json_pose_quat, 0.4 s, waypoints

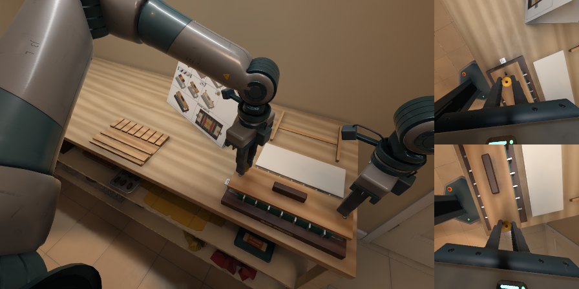R 447 -218 108, 0 0 -100, 84 -55 0, 25. L 486 49 120, 0 1 -100, 90 -43 0, 25. Base. Camera 133 22 562, 67 20 -72, 29 -96 0
{"right": {"position": [0.447, -0.218, 0.108], "rotation": [0.001, -0.879, -0.477, 0.000], "gripper": 0.025}, "left": {"position": [0.486, 0.049, 0.120], "rotation": [0.003, -0.847, -0.532, -0.003], "gripper": 0.025}, "base": [0.000, 0.000, 0.000]}

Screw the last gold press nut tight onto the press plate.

{"right": {"position": [0.447, -0.217, 0.108], "rotation": [0.002, -0.880, -0.476, 0.000], "gripper": 0.015}, "left": {"position": [0.484, 0.043, 0.109], "rotation": [0.002, -0.849, -0.529, -0.002], "gripper": 0.015}}
